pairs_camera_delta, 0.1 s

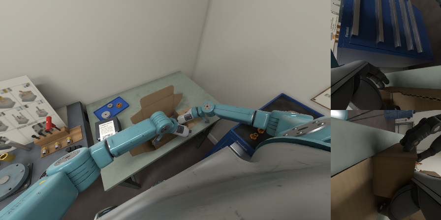R 70 50 721, -42 -4 91, -81 46 -35, 0, tips 14 38 123, 18 50 125, 5 50 125. L 73 115 612, -4 14 99, -97 -24 0, 52, tips 15 -13 124, 21 -80 125, 4 -80 125. Base. Head -26 52. Camera 616, 0 -62 -79

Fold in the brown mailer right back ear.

R: position x=+2 y=+4 z=+3 rotation rx=+0.4 ry=-0.5 rz=-0.2 grip=+1 thumb thumb_x=+9 thumb_y=+24 thumb_z=-11 index index_x=+2 index_y=-14 index_z=-7 middle middle_x=+0 middle_y=-8 middle_z=-5 | L: position x=-10 y=-1 z=-39 rotation rx=-0.5 ry=-0.8 rz=-2.6 grip=-1 thumb thumb_x=+0 thumb_y=+0 thumb_z=+0 index index_x=+0 index_y=+0 index_z=+0 middle middle_x=+0 middle_y=+3 middle_z=-1 | base forward=+0 left=+0 turn_left=+0.0
